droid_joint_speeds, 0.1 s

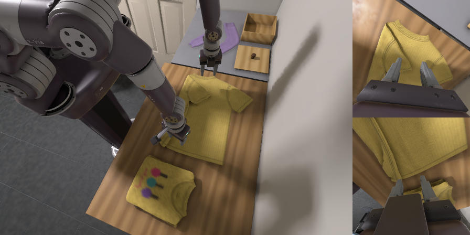R joints -12 32 51 79 0 19 -60, 416 -113 107, -1 0 -100, 95 -31 -1, 48. L joints 11 60 -1 106 -1 15 -81, 452 266 112, 1 1 -100, 95 31 1, 50. Torso joints 833. Base. Camera 534 -334 728, -22 44 -87, 94 33 -7

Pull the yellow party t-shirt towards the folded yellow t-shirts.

[0.01, 0.03, -0.03, -0.05, -0.01, 0.05, 0.00, 0.49, 0.01, 0.01, -0.01, -0.04, 0.00, 0.04, -0.01, 0.47, 0.000, 0.000, 0.000, 0.00]
